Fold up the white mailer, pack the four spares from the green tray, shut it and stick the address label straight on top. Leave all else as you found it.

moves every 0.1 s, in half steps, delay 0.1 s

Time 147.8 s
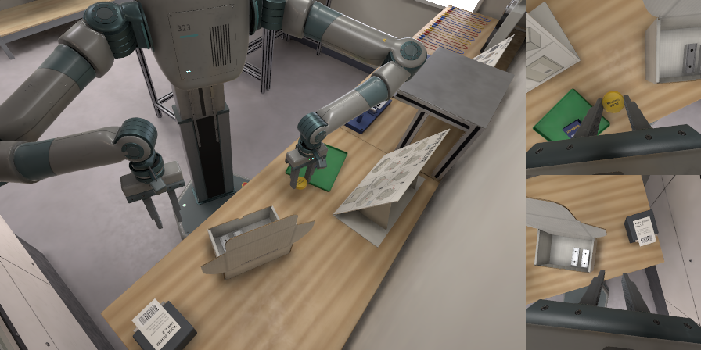C552 R451674341507599484409500458040e362622349 L544708400500600500412500453048e610612445

L372494387499506501500
L374498389499506501500
L378518393497506500500
L390544404
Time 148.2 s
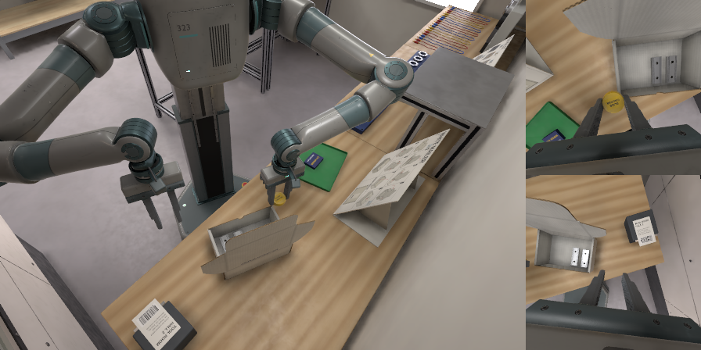C552 R451674341507599484409500458040e362622349 L524707382500600501410500456048e594615423

L420584433
L454616461497502500500
L481624485e455576489
L497614497
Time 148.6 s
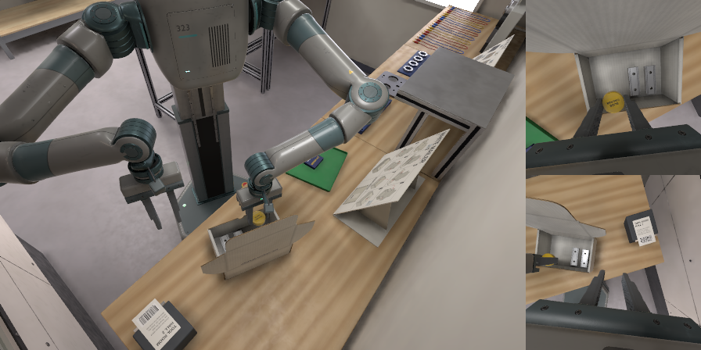C552 R450674341507599484409500458040e362622349 L509718369500600501410501457048e578623411

L503590503
L501566504
L501540504
L503520503500500500511
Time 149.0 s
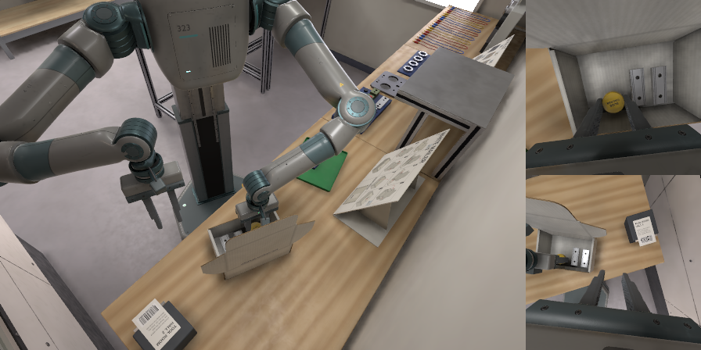C552 R451674341507599484409500458040e362622349 L508734368500600500409500458048e573632411

L503508503
hold
hold
hold
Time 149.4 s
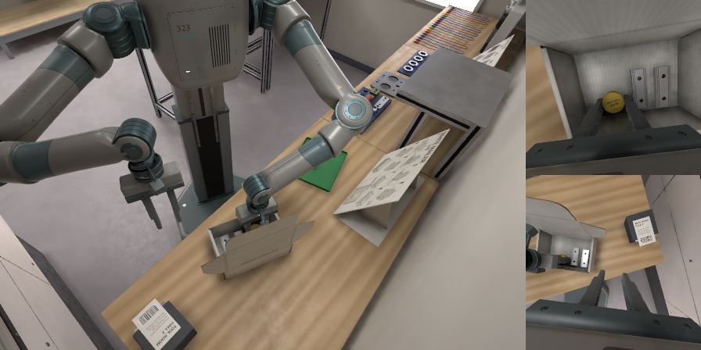C552 R450674341507599484409500458040e362622349 L508737368500600500409500458048e573634411

hold
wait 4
L504498504
hold
hold
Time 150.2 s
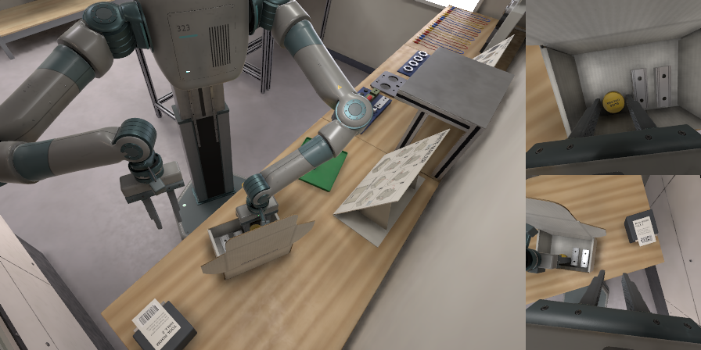C552 R451674341507599484409500458040e362622349 L509737368500600500409500458059e573634411

hold
L500498503
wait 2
L500462503
L500424503
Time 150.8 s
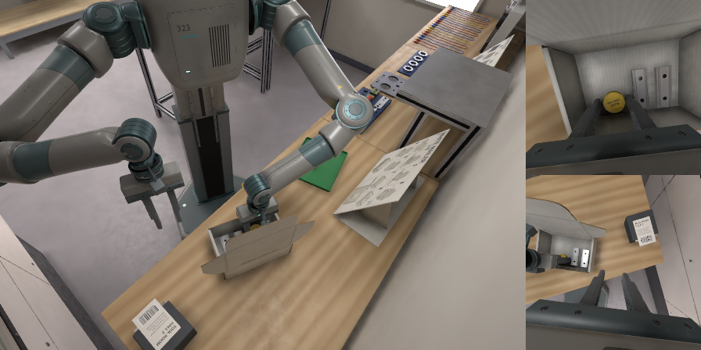C552 R451674341507599484409500458040e362622349 L509737368500600500409500458059e573634411

L501384501
L504364507
L517362528500506500500
L536378555500514500500
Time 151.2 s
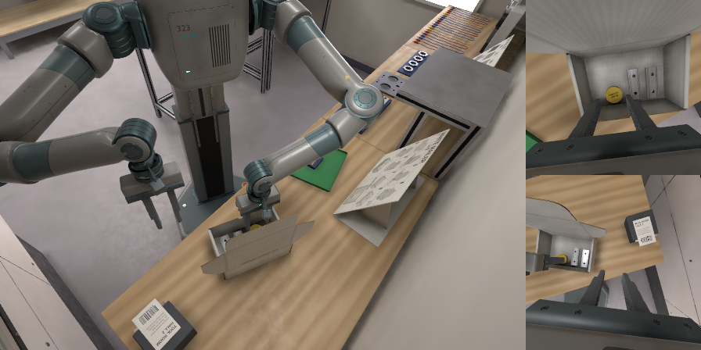C552 R451674341507599484409500458040e362622349 L509719368500600500409500458059e577625411

L559416585500522500500
L580456610503528500500
L590484626503532500500
L594498633503534500500e594478602
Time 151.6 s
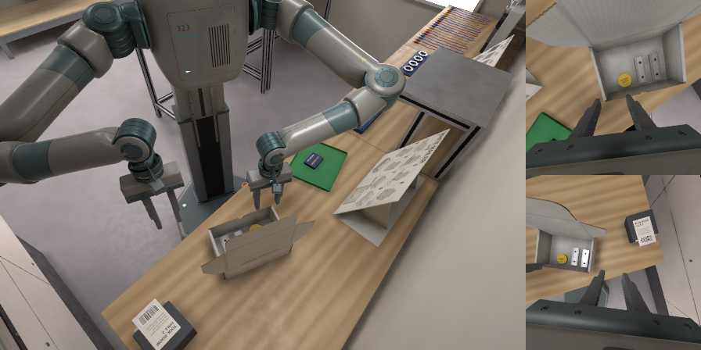C552 R451674341507599484409500458040e362622349 L518706381500600499405500469059e588615418

L594500633500534500500
L593502634501534499500
L593506634503538500500
L591514633503540500500
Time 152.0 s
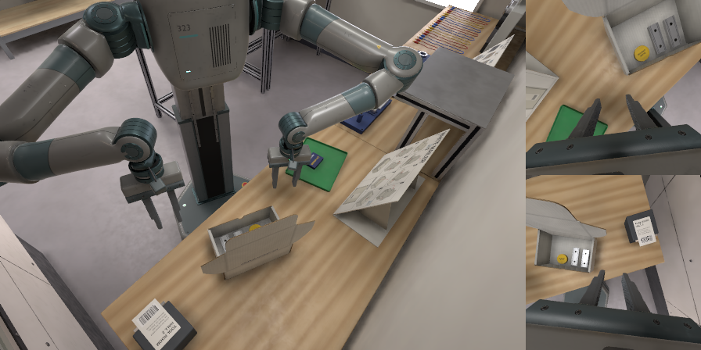C552 R451674341507599484409500458040e362622349 L534706401500600499401500487059e604612435

L588524633503546500500
L586534633501552499505e557494642
L584542632501556499500e548494644
L581546632500558500504e538500654
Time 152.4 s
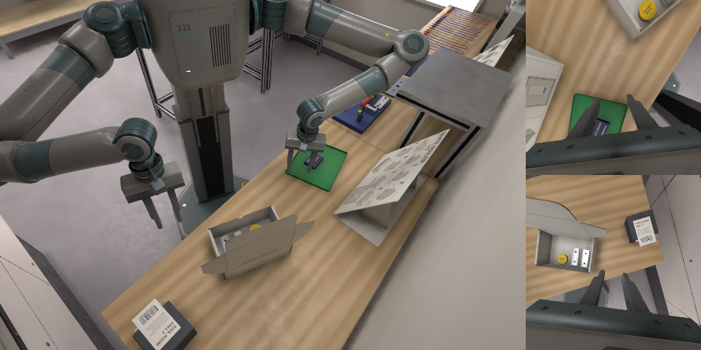C552 R451673341507599484409500458040e362622349 L548711422500600500401500513064e615611458

L580548630500558500500e531508669
L578550629500558500506e520508669
L574546619501556499500
L565540605501548499500
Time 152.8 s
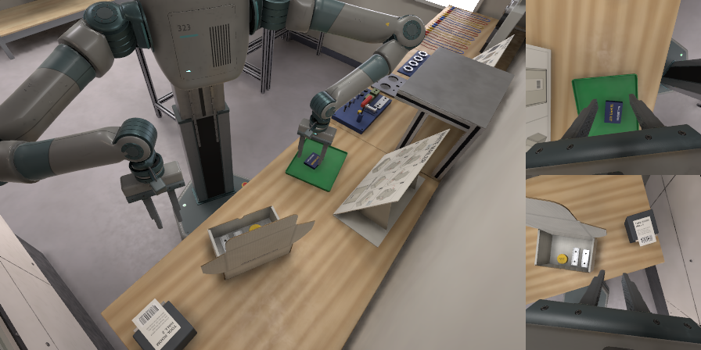C552 R451673342507599484409500458040e362622349 L561719442500600500410500544074e621611484

L545526571501534499500
L525512541
hold
L502500507
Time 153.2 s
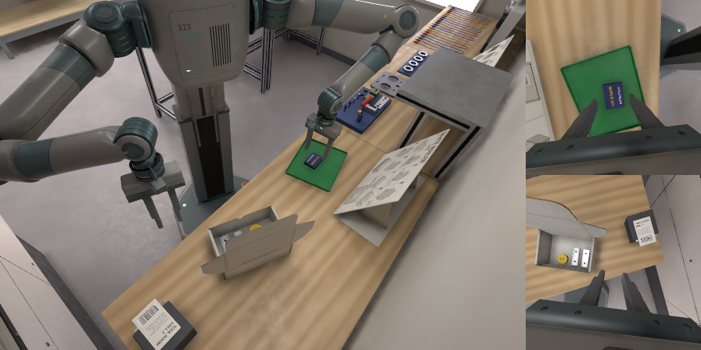C552 R451673342507598484409500458040e362622349 L568723453500600500420500560074e621610501

hold
hold
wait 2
L497498500
L496498499
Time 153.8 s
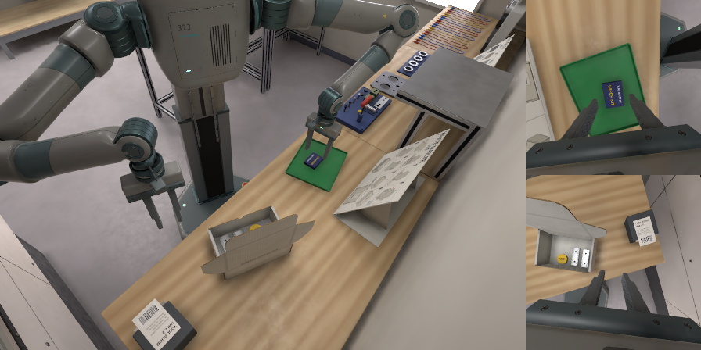C552 R451673342507599484409500458040e362622349 L569723454500600500420500560074e621610502

hold
hold
hold
hold
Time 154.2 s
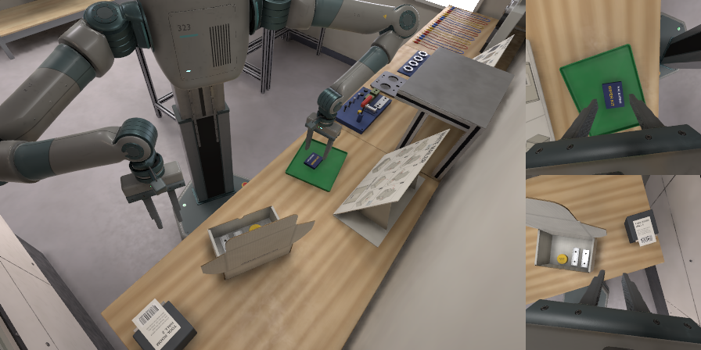C552 R451674341507599484409500458040e362622349 L568723453500600500420500560074e621610501

L497532503
L497562503
L497578503
L499570501
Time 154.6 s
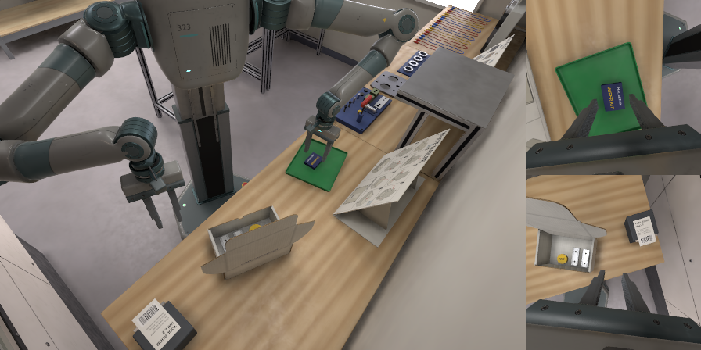C552 R451673342507599484409500458040e362622349 L568729454500600500420500560074e621612499

L499548501
hold
hold
hold
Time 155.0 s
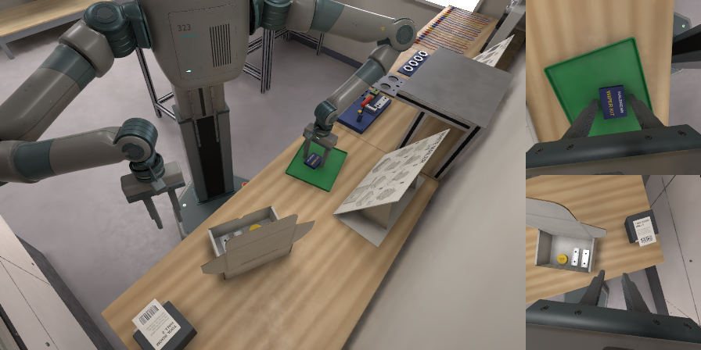C552 R451674341507599484409500458040e362622349 L568736453500600500420500560074e621617495

hold
L499498501500500500460
L499498501500500500460
L499498501500500500460
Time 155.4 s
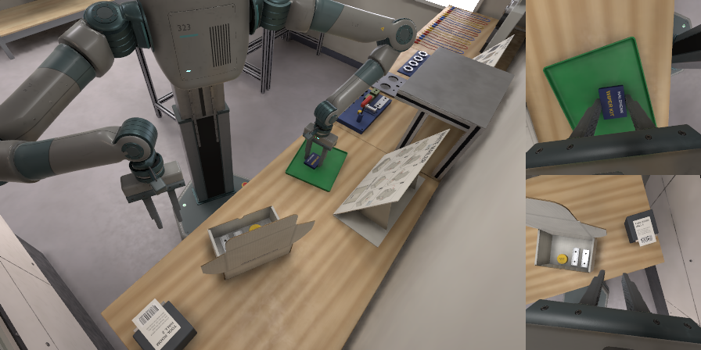C552 R451673342507599484409500458040e362622349 L568737454500600500420500560055e621617495

L499498501500500500490
L499498501500500500490
L499498501499500499490
hold
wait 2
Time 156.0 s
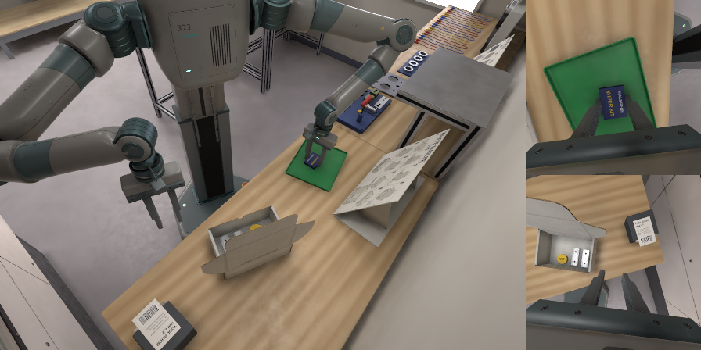C552 R451673342507599484409500458040e362622349 L568737454500600500420500560054e620617495

hold
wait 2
L499460501
L494424494500496500500e507458518
L477398469500484500500
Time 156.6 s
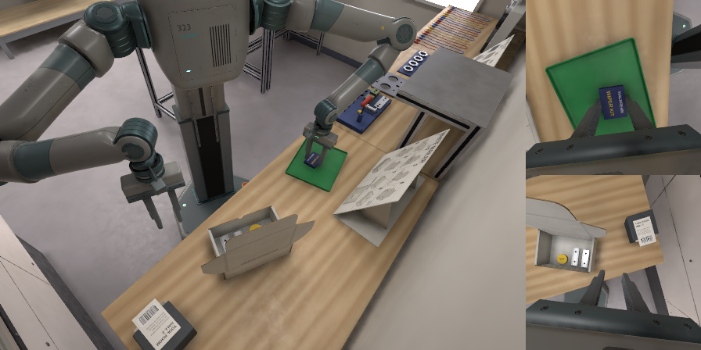C552 R451674341507599484409500458040e362622349 L568734453501600500420501560054e621617496

L457396438501470501500
L436412408501456501500
L423428384500446500500
L414442373500442500500
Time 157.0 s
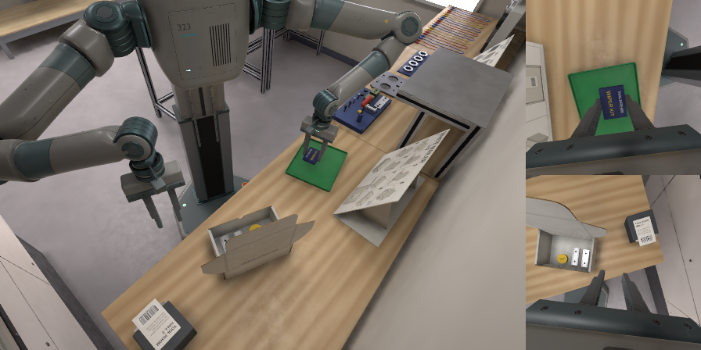C552 R451673342507598484409500458040e362622349 L562719443500600500411500545054e621611491

L410448368500440500500e469510331
L410454366500442500500e458504328
L413458363499444501500e446504337
L417466358499448501500e440504347
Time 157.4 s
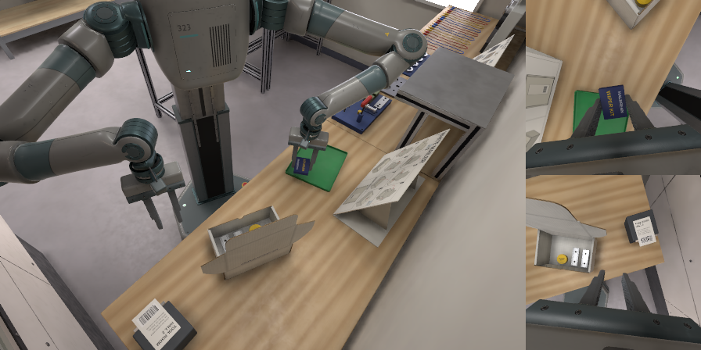C552 R451674341507599484409500458040e362622349 L548711422501600500401500514054e617613465

L420474356499454501500e433506357
L425484353499460501500e429506367
L428490350499464501500
L430494348497466500500
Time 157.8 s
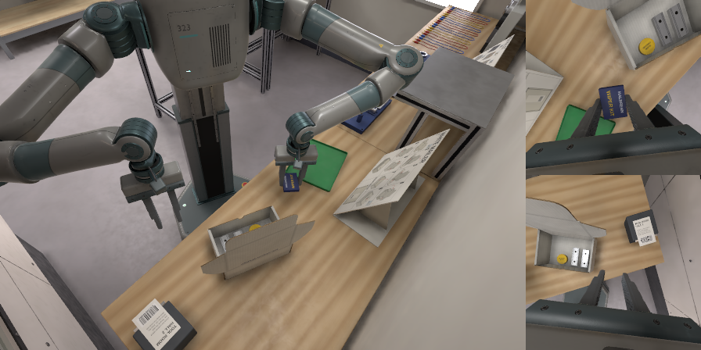C552 R451673341507599484409500458040e362622349 L536707399500600501401500489054e607614441

L431496347497468500500
L432496348497468500500
L434500350497470500500
L438520360497472500500
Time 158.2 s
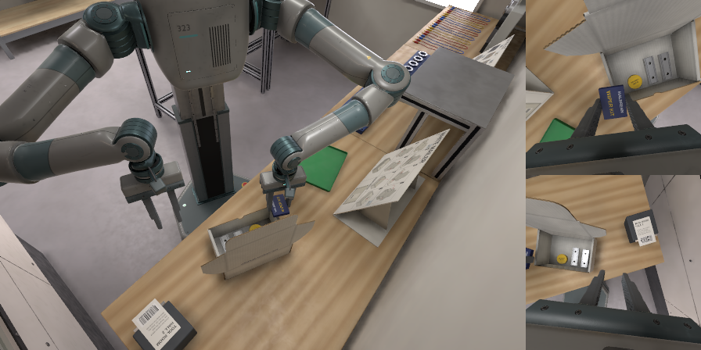C552 R451674341507599484409500458040e362622349 L525707374500600501404500471054e593615423

L446548375497474500500
L463588411497482500500
L479618449
L494624480
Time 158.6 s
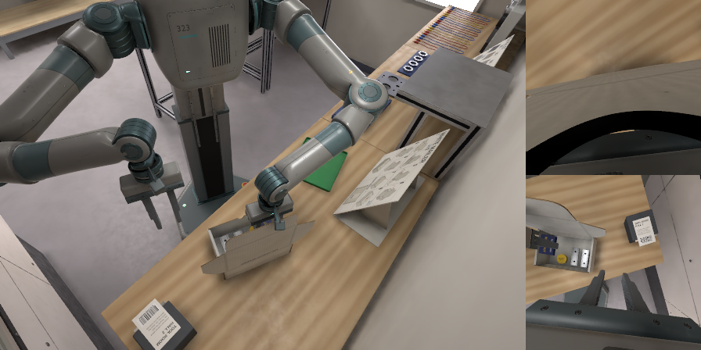C552 R450674341507599484409500458040e362622349 L516715355500600501409500459054e578621410

L501610496
L504586501
L504566504
L501542504
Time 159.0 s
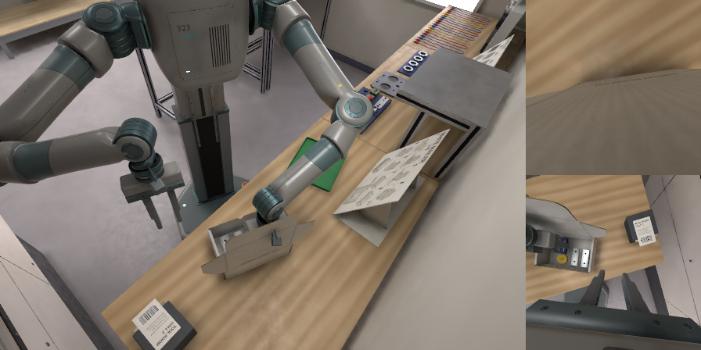C552 R451674341507599484409500458040e362622349 L516732353500600500409500458054e572632410

L501522504499500499510
hold
hold
hold
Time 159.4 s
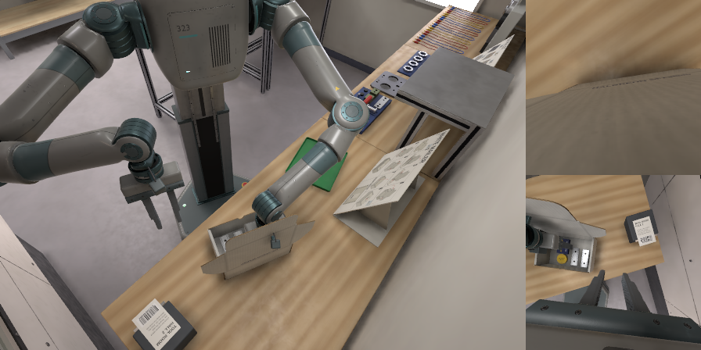C552 R450674341507599484409500458040e362622349 L516737353501600500409500458064e570635410

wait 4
L503496503
hold
hold
L503498503
hold
hold
L500462503
L500426503
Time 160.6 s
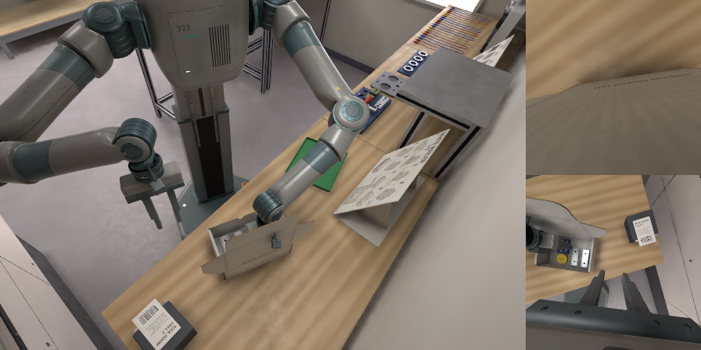C552 R451674341507599484409500458040e362622349 L516737353501600500409500458064e570635410

L501390501
R507496504 L501376504500498500500
R537484508 L509372514499494501500
R572470512497500500493 L517378525497488500500
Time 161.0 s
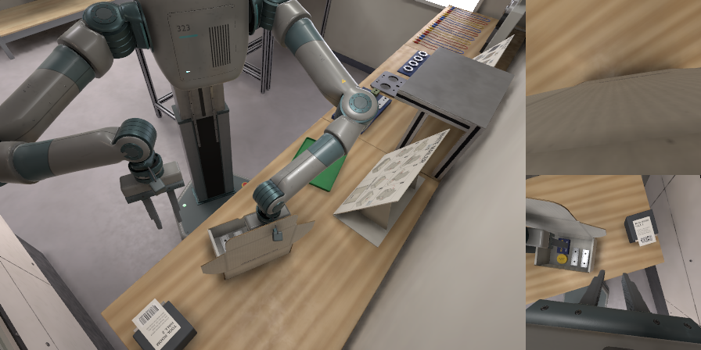C552 R451674341507599484409500458040e362622349 L516723353501600499409500458064e574627410

R611456515e618476453 L536400549493476499500
R636446518496500499489e641458450 L556428571489464497495
R647440520e652434452 L571450591483454497500
R652440522496500499491e652428461 L578466598482448499491
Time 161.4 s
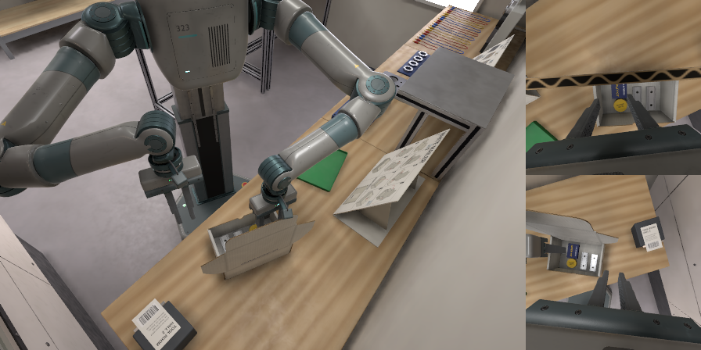C552 R465668343508598483409500458023e378619343 L521706359502600496415499448063e584617414

R652438522e655432472 L583472586479440499500
R649442513497498497493e647424483 L586476567479432502500
R640452485e631436494 L587478531479426505500
R625468451497500497495e610452501 L585480496479424507505
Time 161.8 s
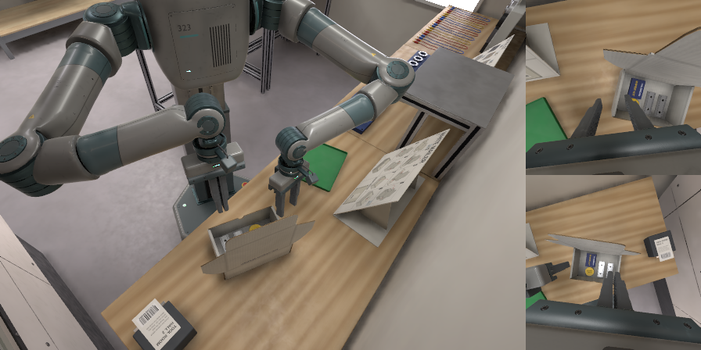C552 R489659345508598482409499458004e403608337 L534701373505599485435492424054e599616429

R594502435 L583484469479422510500
R560530435 L580484452479422513506
R530548454 L578484445478422515500
R510548476 L577482441478422515506e513510527
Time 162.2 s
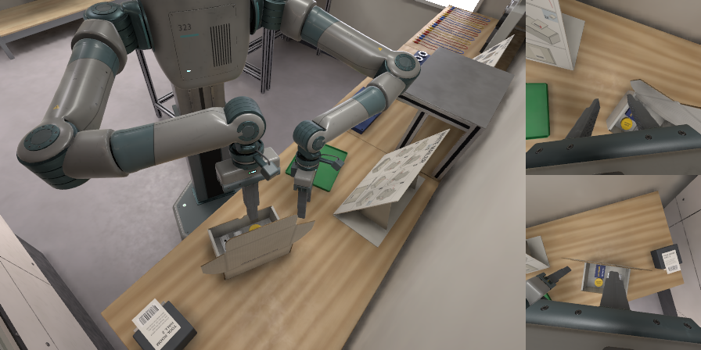C552 R506657337508598481409499458000e417602337 L548699370508597477473480406065e605617440

R496534499 L578484439478422515500e509510520
R489520517 L577482435476424513506
R483512529 L564486425480434512500
R479510539 L545492421485448507503
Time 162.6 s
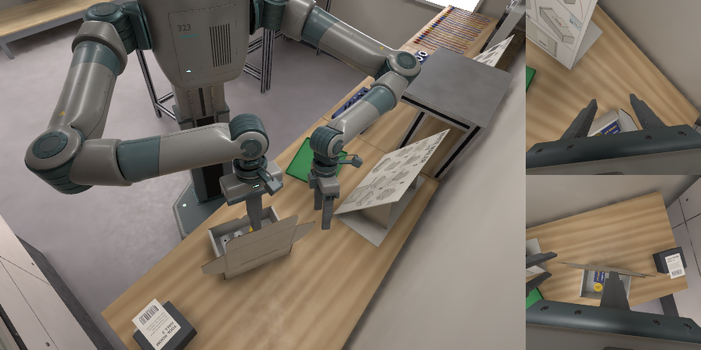C552 R508664335509598481409500458000e418606338 L560696360512594469516468407077e607619444

R475518548 L524496437490466504500
R473526554
R473540554
R474552550
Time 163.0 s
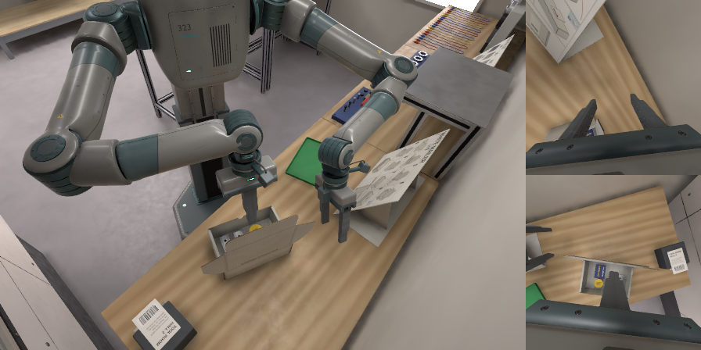C552 R505667342509598481409500458000e415608338 L566696349516593467539463415080e605621440

R481564537 L499496501
R488570524
R494572509
R499566499
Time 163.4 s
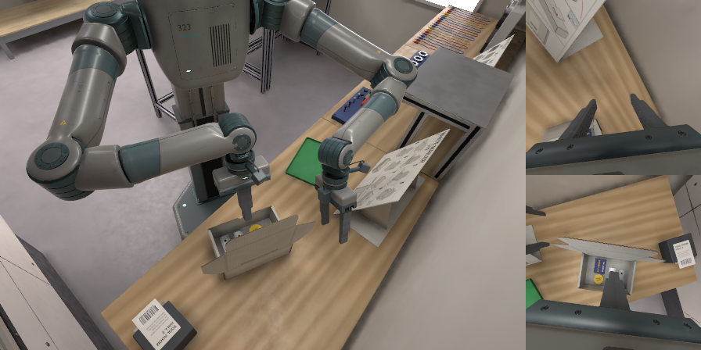C552 R502676348509598481409500458000e414614338 L566695349516593466539463416080e605621440

R500550494
hold
R496490507
R493454513
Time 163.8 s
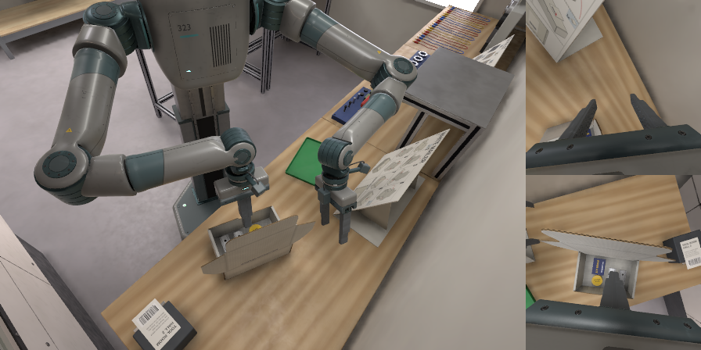C552 R502685347509598481409500458000e413619339 L566696349516593466539463416080e605621440

R493422513
R493408504500504500500
R480414481500522492500
R461432460498544484513
